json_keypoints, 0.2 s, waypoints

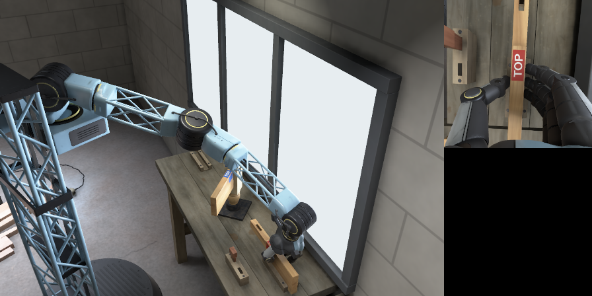R 420 -718 73, 12 34 -93, 93 -37 -1, 22, tips 0 -25 176, 30 20 178, 0 20 178, -30 21 178. Camera -469 -1340 1221, 60 60 -54, 70 -72 -2
{"arm": {"points": [405.6, -758.7, 184.7, 400.7, -709.9, 73.2, 439.7, -725.5, 72.6], "thumb": [0.0, -25.4, 175.9], "index": [30.3, 20.4, 178.0], "middle": [0.0, 19.9, 178.3], "ring": [-30.3, 20.9, 177.7]}}

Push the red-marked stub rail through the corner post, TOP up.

{"arm": {"points": [405.7, -758.9, 193.3, 409.3, -713.5, 81.6, 431.2, -722.3, 81.3], "thumb": [0.0, 0.4, 164.8], "index": [30.3, 7.6, 172.9], "middle": [0.0, 4.8, 172.7], "ring": [-30.3, 7.7, 173.1]}}
